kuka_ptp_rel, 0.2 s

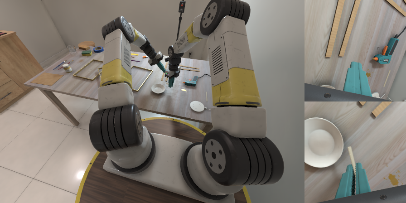R joints -17 56 5 84 -19 44 -24, 646 59 58, 0 0 -100, 85 -53 0, 6. L joints 21 64 18 61 14 60 -16, 759 134 101, 5 -62 -79, 6 -78 62, 0. Camera -58 21 650, 64 17 -75, 25 -97 0

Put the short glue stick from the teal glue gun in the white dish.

R: PTP_REL {A1 -4.95, A2 1.04, A3 -1.42, A4 -0.41, A5 1.81, A6 -0.28, A7 8.36}
R: GRIP(0.0)
L: PTP_REL {A1 0.09, A2 0.01, A3 -0.02, A4 -0.10, A5 0.00, A6 0.14, A7 -0.07}
